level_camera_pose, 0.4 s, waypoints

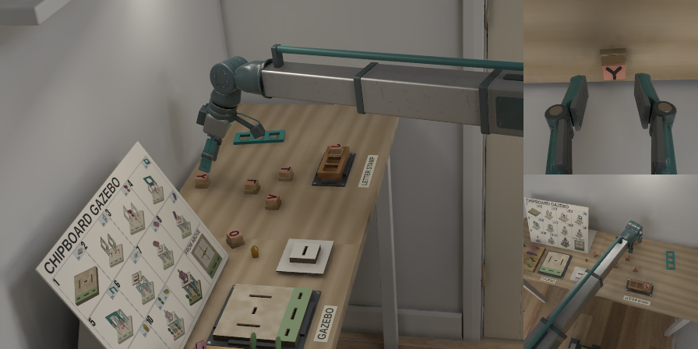R -230 938 1770, -35 93 9, -24 0 -97, 44. Base. Camera 1805, -6 49 87, 99 11 0
R443735692465593509476500403044 B500500500

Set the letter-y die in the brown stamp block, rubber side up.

R438744693464593507480500402044
